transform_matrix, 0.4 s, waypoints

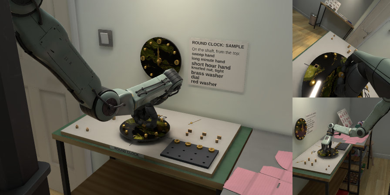R 595 -173 893, 0 0 -100, 44 90 0, 9, tips 22 36 129, 24 76 131, 8 53 90, -13 48 79. Base. Camera -572 -467 1517, 90 22 -38, 23 -97 -2
matrix: -0.898 0.439 0.002 0.595 0.439 0.898 -0.002 -0.173 -0.003 0.000 -1.000 0.893; gripper: 0.009; thumb: 0.022 0.036 0.129; index: 0.024 0.076 0.131; middle: 0.008 0.053 0.090; ring: -0.013 0.048 0.079
base: 0.000 0.000 0.000

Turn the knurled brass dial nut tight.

matrix: -0.898 0.439 0.002 0.595 0.439 0.898 -0.001 -0.172 -0.003 0.000 -1.000 0.893; gripper: 0.000; thumb: 0.023 0.044 0.125; index: 0.026 0.066 0.126; middle: 0.008 0.053 0.087; ring: -0.013 0.049 0.076
